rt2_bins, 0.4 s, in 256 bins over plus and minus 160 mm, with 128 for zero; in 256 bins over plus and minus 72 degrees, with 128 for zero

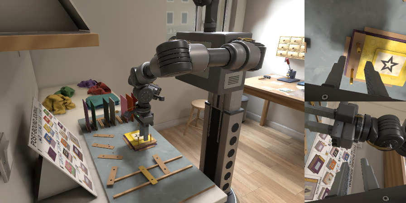R 429 -47 1020, 71 70 6, -34 27 90, 22. L 461 65 892, 1 0 -100, -2 -100 0, 36. Base. Camera 790 785 1371, -43 -83 -36, -88 47 -1

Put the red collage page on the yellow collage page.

0 127 83 168 106 96 151 204 189 127 140 129 129 99 172 128 128 128
